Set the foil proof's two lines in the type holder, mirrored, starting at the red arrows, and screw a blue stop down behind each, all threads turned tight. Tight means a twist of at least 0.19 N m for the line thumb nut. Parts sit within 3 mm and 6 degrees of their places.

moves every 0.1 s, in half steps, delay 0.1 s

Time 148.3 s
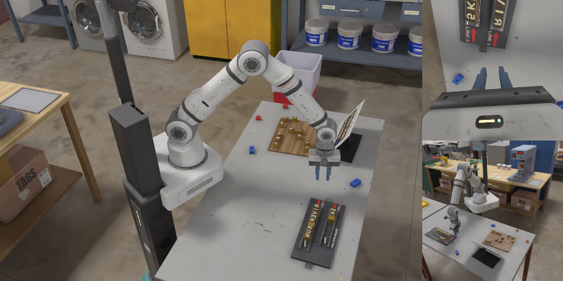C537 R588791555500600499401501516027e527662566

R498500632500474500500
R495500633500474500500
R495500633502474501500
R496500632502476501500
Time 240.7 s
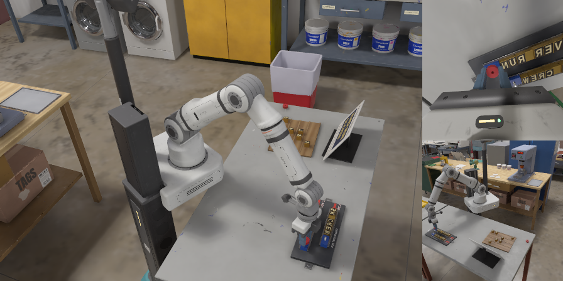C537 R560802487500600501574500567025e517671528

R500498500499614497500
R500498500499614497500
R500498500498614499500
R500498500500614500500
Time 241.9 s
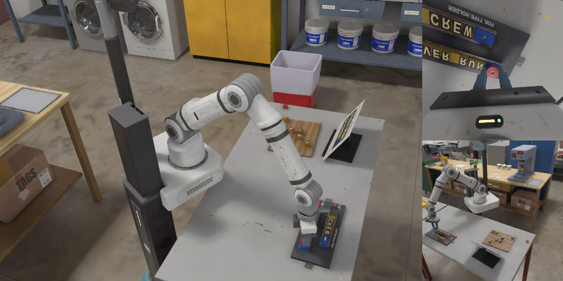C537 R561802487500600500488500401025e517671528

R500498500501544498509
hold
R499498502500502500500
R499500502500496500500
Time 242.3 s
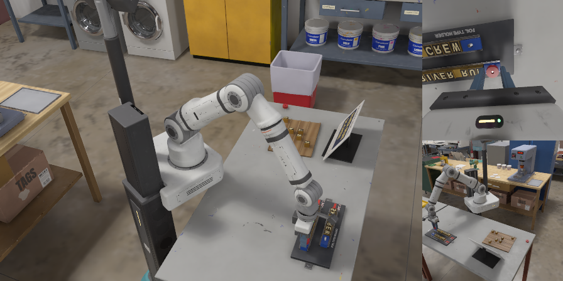C537 R561802487500600500454500411034e517671528

R500500500500472500500
R500500500500444500500
R500500500500416500500
R500500500500398500500
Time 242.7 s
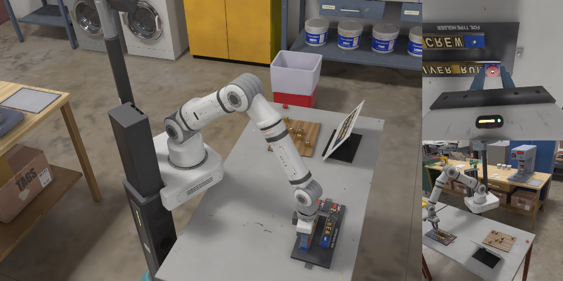C537 R560802487500600500472500404034e516671528

R500500500498390499500
R500500500498386499500
R500500500500386500500
R500498500499386502500
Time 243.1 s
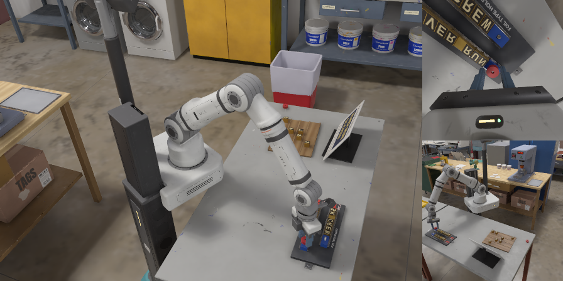C537 R560802487501600500545499411034e516671528

R500500500499386502500
R502500501500386500500
R500500500500386500500
R500500500498386499500
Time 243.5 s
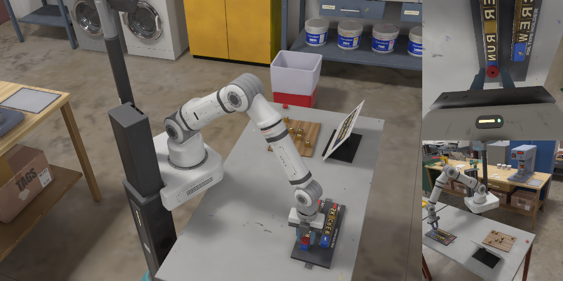C537 R561802487501600500596500472034e517671528

R499500502498386499500
R500498500500386500500
R500498500499386502500
R500500500499386502500
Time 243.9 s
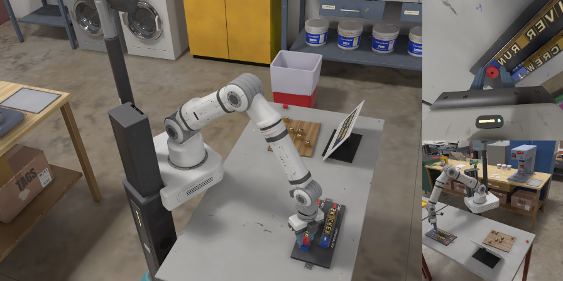C537 R561802487501600500587499550034e516671528

R499500502500386500500
R500500500500386500500
R498500499498386499500
R500500500498386499500
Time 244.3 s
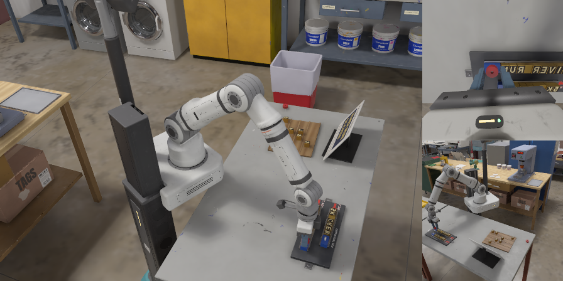C537 R561802487500600501523499597034e516671528

R500500500500386500500
R501500498499386502500
R500500500497386501500
R500498500498386499500
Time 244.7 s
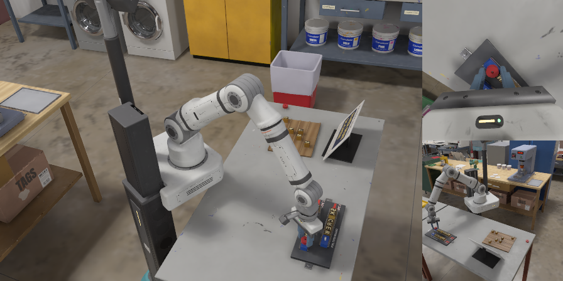C537 R560802487500600501445499584034e517671528

R500498500500388500500
R500500500500388500500
R500502500500386500500
R500500500498388499500
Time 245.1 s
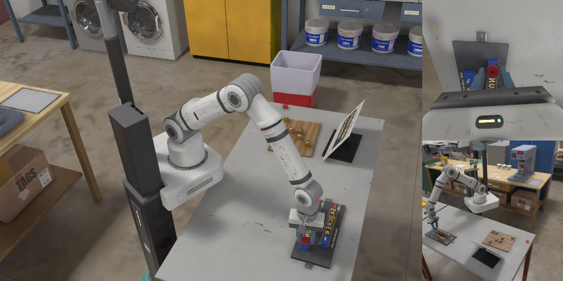C537 R561802487500600500402500519034e517671528

R500498500498404499500
R500498500500426500500
R500500500500458500500
R500500500500484500500
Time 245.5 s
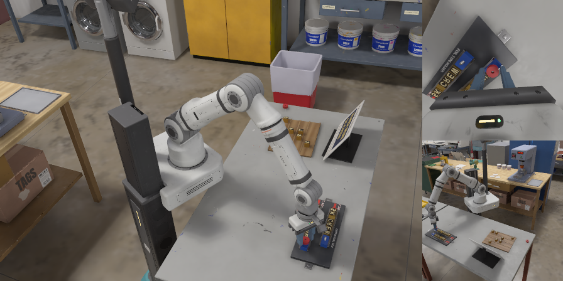C537 R561801487500600500412500452034e516671528

hold
hold
R500500500500500500484
hold
hold
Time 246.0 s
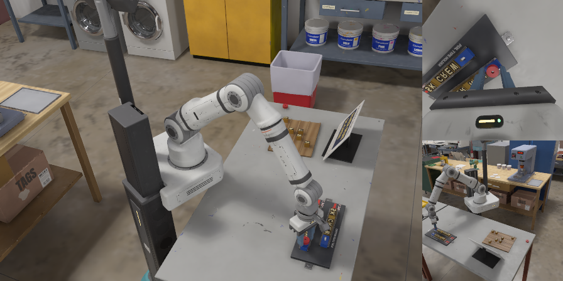C537 R561802487500600500416500446034e516671528

hold
hold
hold
R500500500500504500500
R500500500500528500500
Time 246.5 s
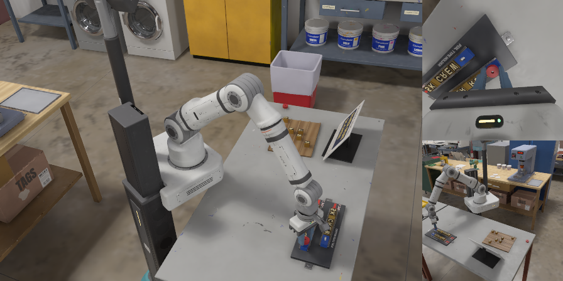C537 R560802487500600500416500446027e516671528

R500500500500556500500
R500500500500584500500
R500500500500602500500
R500500500502610501500
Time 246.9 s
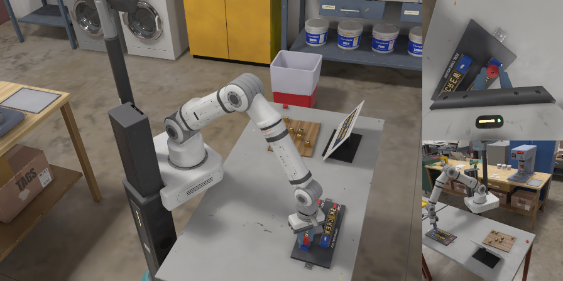C537 R560802487500600500402500479027e517671528

R500500500503614499500
R500500500501614498500
R500500500501614498500
R500500500501614498500
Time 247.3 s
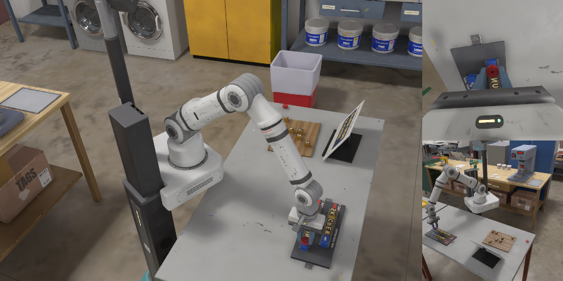C537 R561802487500600500416500555027e517671528

R500500500501614498500
R500500500501614498500
R500500500501614498500
R499500502501614498500
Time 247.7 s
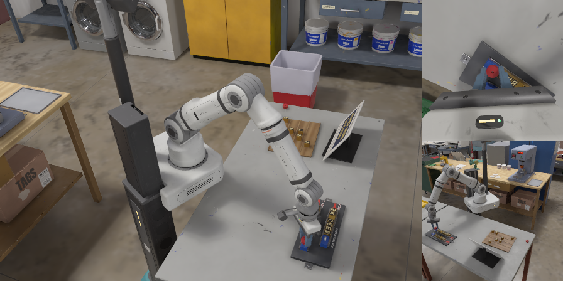C537 R561802487500600500482500598027e517671528

R499500502501614498500
R499500502501614498500
R499500502501614498500
R499500502501614498500
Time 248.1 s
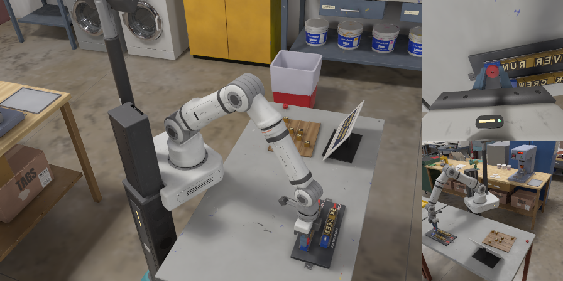C537 R561802487500600500559500581027e517671528

R499500502501614498500
R499500502501614498500
R499498502501614498500
R499498502501614498500
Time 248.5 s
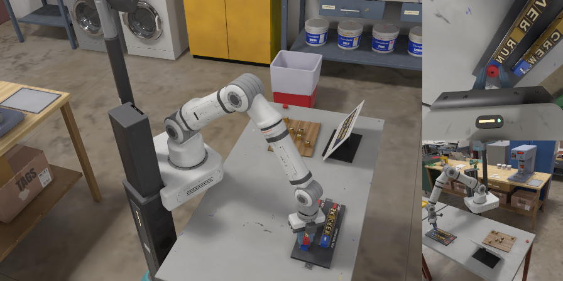C537 R560802487500600500599500512027e517671528

R499498502501614496500
R502498501501614496500
R502498501501614498500
R502498501499614497500
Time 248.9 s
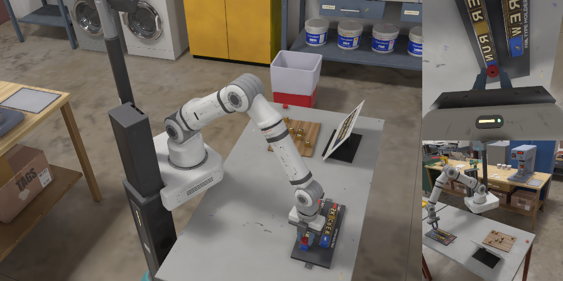C537 R560802487500600500577500437027e517671528

R502498501499614497500
R502498501499614497500
R500498500499610497500
R500498500499596497500
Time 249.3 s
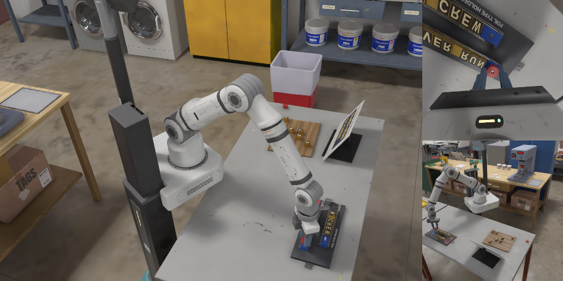C537 R560802487499600500507500400027e517671528

R500498500499576497510
R500498500499544497508
hold
hold
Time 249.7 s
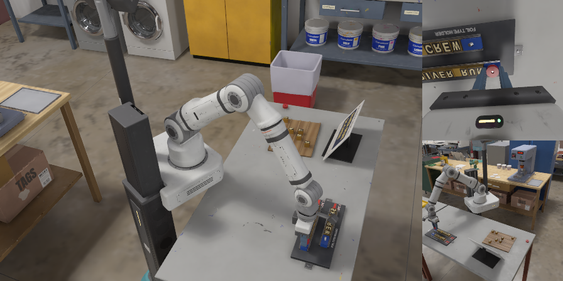C537 R560802487500600500455500411028e517671528

R500500500500494500500
R502500501500472500500
R500500500500446500500
R500500500499416502500
